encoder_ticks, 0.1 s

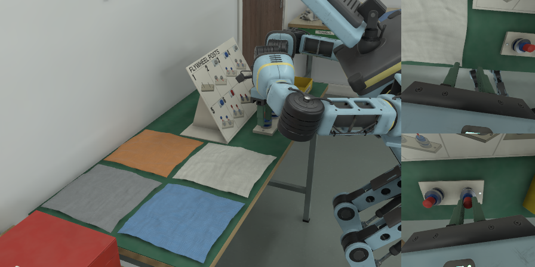R joints 124 42 -79 123 95 -100 89, 425 -160 74, 1 -2 -100, -13 -99 2, 19. L joints 132 29 -81 108 -79 100 -128, 465 96 124, 1 -1 -100, -47 -88 1, 40. Torso joints 290. Base. Camera 486 1354 721, 13 -88 -46, -99 -13 -4
3464,2523,1148,3449,3134,910,3065,19,3555,2383,1129,3278,1145,3180,591,40,290,0,0,2048

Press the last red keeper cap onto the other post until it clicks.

3465,2526,1132,3451,3128,924,3064,0,3550,2384,1125,3279,1141,3177,590,40,293,0,0,2048
